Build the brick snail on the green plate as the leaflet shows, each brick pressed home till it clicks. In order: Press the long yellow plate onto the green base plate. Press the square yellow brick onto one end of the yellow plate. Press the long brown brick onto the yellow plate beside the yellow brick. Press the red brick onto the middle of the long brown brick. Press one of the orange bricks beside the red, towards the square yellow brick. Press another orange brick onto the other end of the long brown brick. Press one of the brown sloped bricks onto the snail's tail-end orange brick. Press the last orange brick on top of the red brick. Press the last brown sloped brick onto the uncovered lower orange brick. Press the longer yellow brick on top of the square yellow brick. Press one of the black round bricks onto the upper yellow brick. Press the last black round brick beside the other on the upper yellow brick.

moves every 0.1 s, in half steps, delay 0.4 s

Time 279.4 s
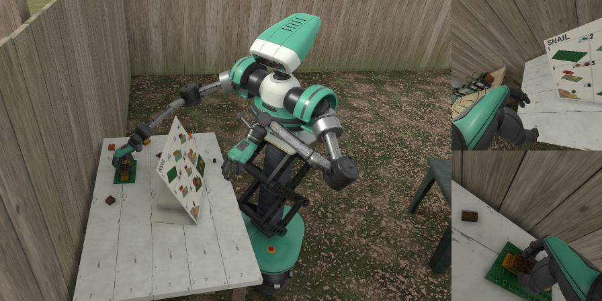C533 R397739563501600500401501487026t515526624i524566625m506567625r490542556l478541551e468675637 L520680490499600500578501563053t515487624i524419626m506419625r490460566l479461560e612670481

hold
hold
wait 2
R501506499t503535486i498481493m499482492r500501500
R501510499t503536485i497480493
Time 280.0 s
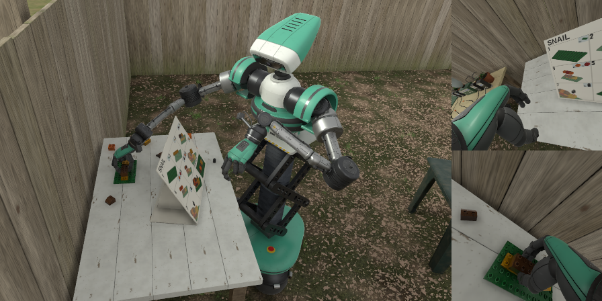C533 R397740564500600500401500487026t515526624i524566625m506567625r490542556l478541551e468675637 L520680490499600500578501563053t515487624i524419626m506419625r490460566l479461560e612670481

R500514500t504537485
R500518500m499482492
R501522501
R501526501
R501530501
R501530501
R501528501
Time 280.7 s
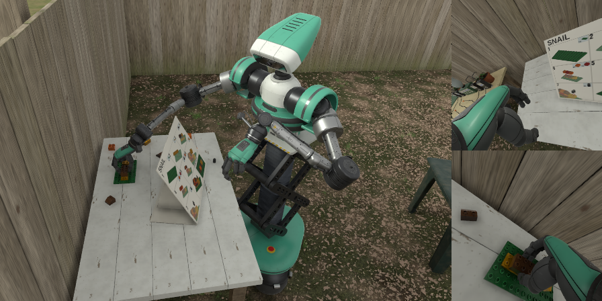C533 R397740563500600500401500487025t514526624i523565625m506566624r490543556l478541551e468675636 L520680490499600500578501563053t515487624i524419626m506419625r490460566l479461560e612670481

hold
hold
R501520501t502520494i499490497m500491497
R501512501t501500500i500499500m500499500
